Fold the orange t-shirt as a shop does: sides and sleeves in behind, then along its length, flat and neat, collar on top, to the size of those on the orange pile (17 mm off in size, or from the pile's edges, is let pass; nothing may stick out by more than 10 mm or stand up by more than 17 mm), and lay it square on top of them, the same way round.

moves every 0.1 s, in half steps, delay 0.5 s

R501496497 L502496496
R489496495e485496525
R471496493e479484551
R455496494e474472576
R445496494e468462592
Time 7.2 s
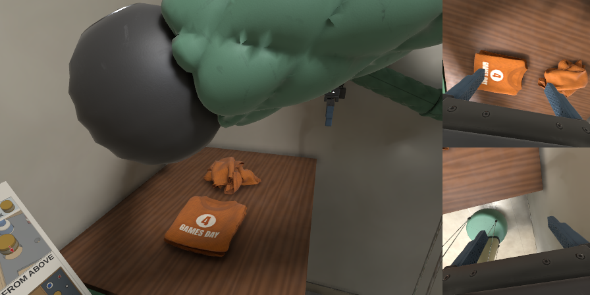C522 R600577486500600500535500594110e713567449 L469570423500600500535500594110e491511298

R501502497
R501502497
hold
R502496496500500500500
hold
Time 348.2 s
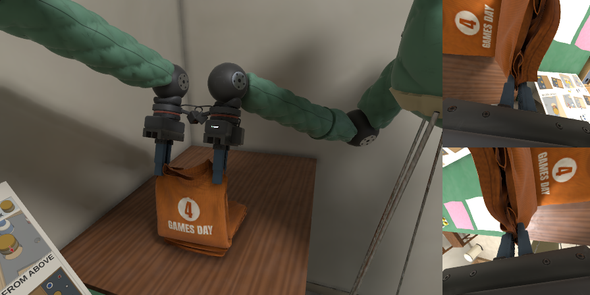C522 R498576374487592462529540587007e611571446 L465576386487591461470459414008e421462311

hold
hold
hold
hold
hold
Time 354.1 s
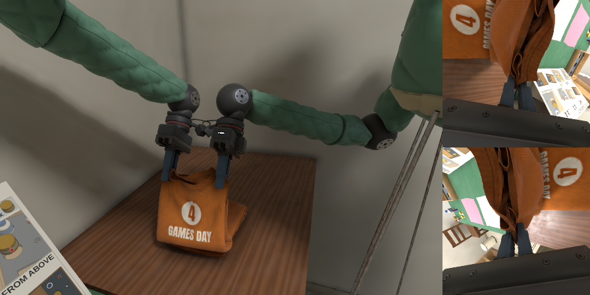C522 R500584382481581444526559576007e626575446 L466584393481580444474440424008e424468334

R509510520494500502500 L511510519494502502500
R511510519492500503500 L509510520494500502500
R509508520492500503500 L510508522495500503500
R509508520494500502500 L509508520493500505500
R509508520494500502500 L511508519492500503500e517514542
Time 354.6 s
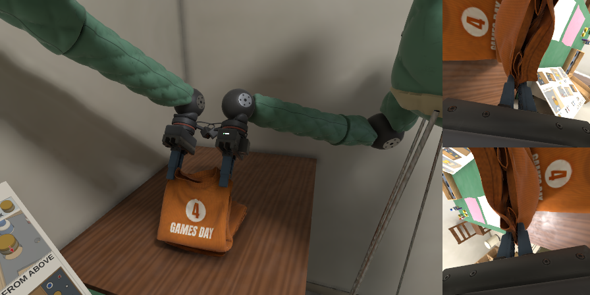C522 R502587387479577439525564573007e632575447 L468587399479577439475436427008e426471343

R510512518494500502500 L509512516e516514538
R510516515495500503500 L509514516497500502500
R508516512497500502500 L506516513497500502500
R506516513496500501500 L507516514496500501500
R507516514496500501500 L507514514496500501500
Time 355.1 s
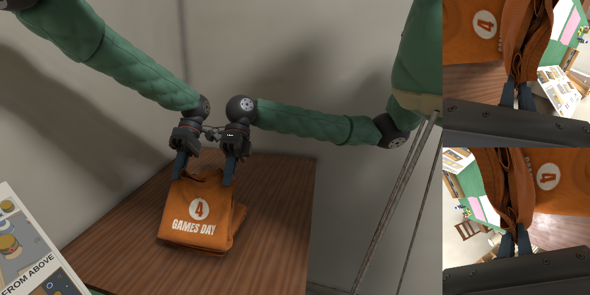C522 R503590393478573435523569569007e637575448 L470590405477572435477431431008e430475352

R507516514495500503500 L509514513495502503500
R507514514495502503500 L509516513495502503500
R507516514496502501500 L507516514497500502500
R509516513496500501500 L506516515496500501500
R508514512496500501500 L506514513496500501500
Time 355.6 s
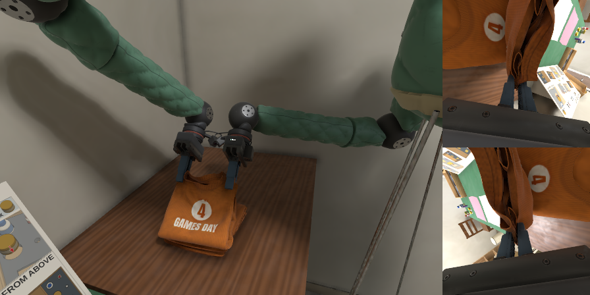C522 R505595397477569432523572566007e641576449 L471595409477570432478428434008e433478360

R506508508497500502500 L507508507
hold
hold
hold
hold
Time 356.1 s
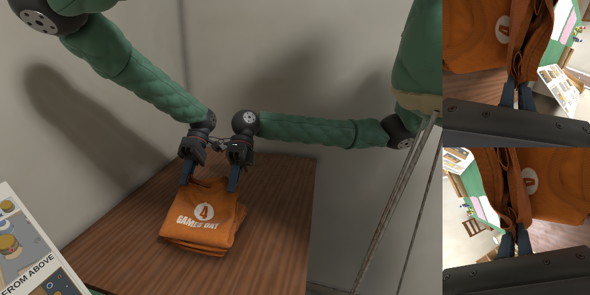C522 R506600401476566429522575562007e645576448 L473600413475566429478425438008e437483366

hold
R500498500
hold
hold
hold
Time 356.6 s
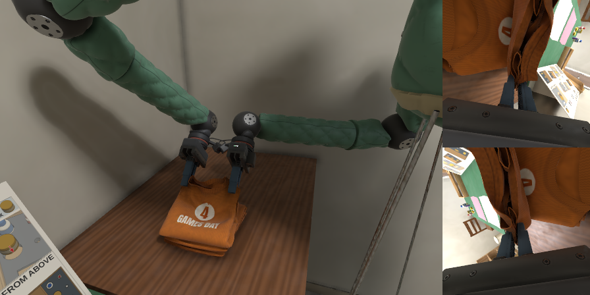C522 R507601402476565428521576562007e646576448 L473601414475566429479425438008e438484368

L502496499
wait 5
R503502501 L503502501498500501500
R505506504 L502506503
R506508505497500499500 L505508507498500501500
R505508507 L505508507498500501500
R505510507498500501500 L505510507498500501500
R506512505497500502500 L505512507497500502500
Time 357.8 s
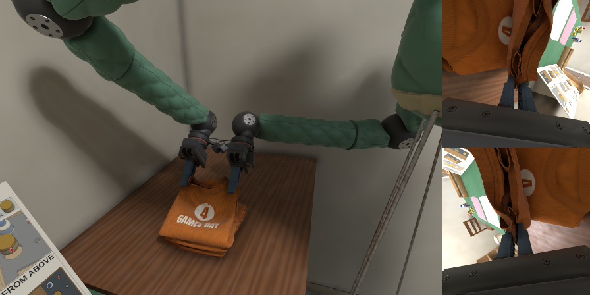C522 R506601402476565428521576562007e646576448 L473601414475566429479425438008e438484368

R506512505 L505512507
R506512508498500501500 L507514507497500499500e517518522
R506514508498500501500 L506514508497500499500e519518524
R507514507497500502500 L506514508497500502500e520516525
R507514507 L505512507
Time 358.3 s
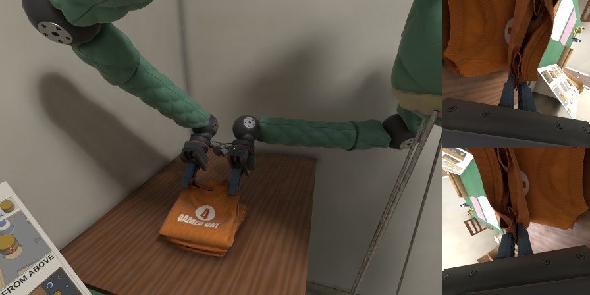C522 R507604404476564427521577561007e647576448 L473604416475564428479423439008e440487370

R506516508497500499500 L505512507498500501500
R505516507497500499500 L503514505498500501500
R504514502497500502500 L503516505498500501500
R504514502 L504514502497500502500
R503514505 L504514502
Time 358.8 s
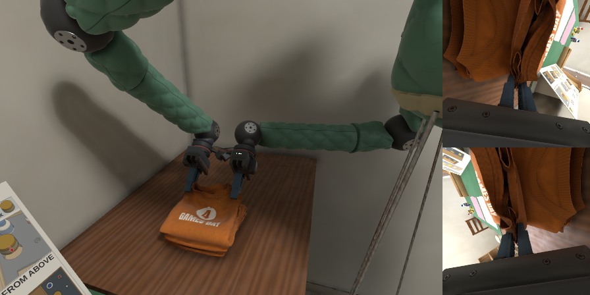C522 R508608406475562426520578559007e649577447 L474608418475562426480422441008e443490374

R503512505498500501500 L503512505498500501500
R502512503 L502512503
R501510502497500499500 L504510502
R503510501 L503508501498500501500
L502508499
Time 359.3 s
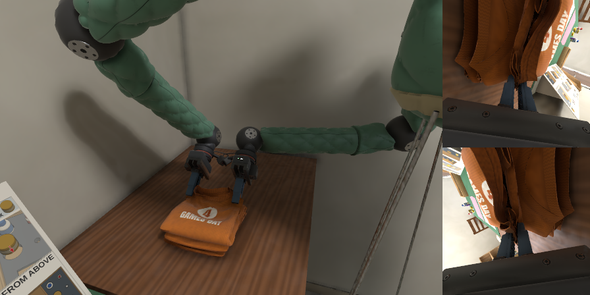C522 R509613408474560425519580557007e650577446 L475613419474560424481420443008e447494378

hold
hold
hold
hold
hold
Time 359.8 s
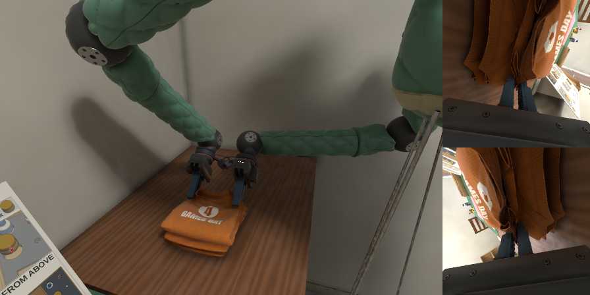C522 R509616409474559423519581555007e650578446 L475616421474558423482419445009e449497380

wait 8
R502496499 L501498497
R502494499 L501494497
R502492499 L502492499
R503492501 L502492499
R503494501 L503494501
R503496501 L503496505
R504496502 L503496505
L503496505
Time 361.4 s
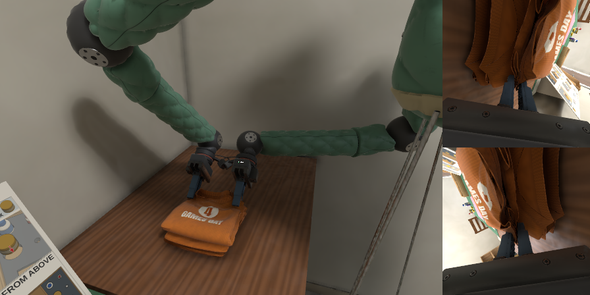C522 R510616409474559423519581556007e650578446 L475616421474558423482419445009e449498380

R504498502 L503498505
R504500502 L503498505
R504498502 L503498505
R504498502 L503498505
hold
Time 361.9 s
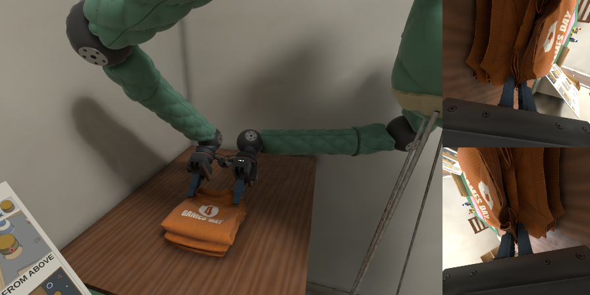C522 R510615410474559423519581556007e650577446 L476615422474558423482419445009e449497380

hold
hold
hold
hold
L499498498
